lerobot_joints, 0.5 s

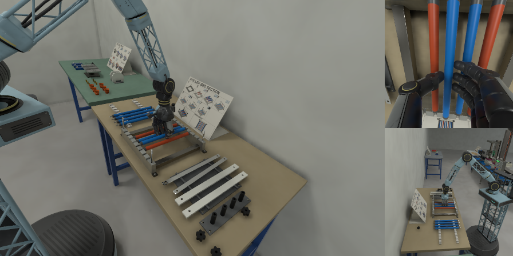R joints 33 46 5 111 -21 24 -80, 587 -317 927, -3 -7 -100, 36 93 -8, 16, tips 0 -22 175, 30 18 177, 0 18 177, -30 18 177. Torso joints 650. Base. Camera -107 -816 1519, 76 37 -53, 49 -87 10
{"j1.pos": 33.3, "j2.pos": 45.9, "j3.pos": 5.5, "j4.pos": 110.6, "j5.pos": -20.8, "j6.pos": 24.4, "j7.pos": -79.6, "grip.pos": 11, "thumb_x.pos": 0.0, "thumb_y.pos": -21.8, "thumb_z.pos": 174.8, "index_x.pos": 30.3, "index_y.pos": 18.5, "index_z.pos": 177.0, "middle_x.pos": 0.0, "middle_y.pos": 18.0, "middle_z.pos": 177.4, "ring_x.pos": -30.3, "ring_y.pos": 17.8, "ring_z.pos": 177.2, "t1.pos": 650.3, "forward.pos": 0.0, "left.pos": 0.0, "turn_left.pos": 0.0}

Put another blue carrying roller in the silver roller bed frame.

{"j1.pos": 33.9, "j2.pos": 46.4, "j3.pos": 5.9, "j4.pos": 110.4, "j5.pos": -20.7, "j6.pos": 24.4, "j7.pos": -80.0, "grip.pos": 16, "thumb_x.pos": 0.0, "thumb_y.pos": -23.8, "thumb_z.pos": 175.8, "index_x.pos": 30.3, "index_y.pos": 24.9, "index_z.pos": 177.9, "middle_x.pos": 0.0, "middle_y.pos": 24.4, "middle_z.pos": 178.3, "ring_x.pos": -30.3, "ring_y.pos": 22.9, "ring_z.pos": 178.3, "t1.pos": 649.6, "forward.pos": 0.0, "left.pos": 0.0, "turn_left.pos": 0.0}
